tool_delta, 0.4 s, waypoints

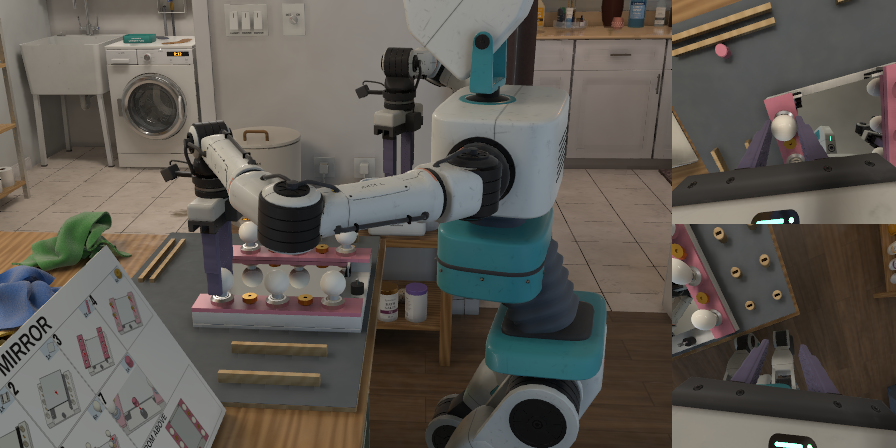R 126 495 1579, 0 100 0, 57 0 82, 57. L -216 563 1228, -1 100 0, 23 0 97, 43. Base. Camera 651, -1 35 94, 100 2 0

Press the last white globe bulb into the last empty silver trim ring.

R500500500500500499500 L499501500500499498514 B500500500
